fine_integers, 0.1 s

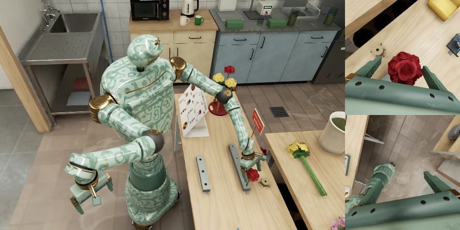R 333 -485 1313, 0 0 -100, 0 -100 0, 110. L 631 266 949, 49 -5 -87, -12 -99 -1, 108. Base. Camera 790 -587 2118, -49 52 -70, 72 70 2
33256,-48491,131259,31408,-7,-49,11000,63101,26641,94940,30175,-1809,7906,10828,0,0,0

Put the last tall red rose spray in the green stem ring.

33247,-48486,131258,31408,-7,-49,11000,63005,26151,95083,30175,-1803,7908,8728,6,2,0
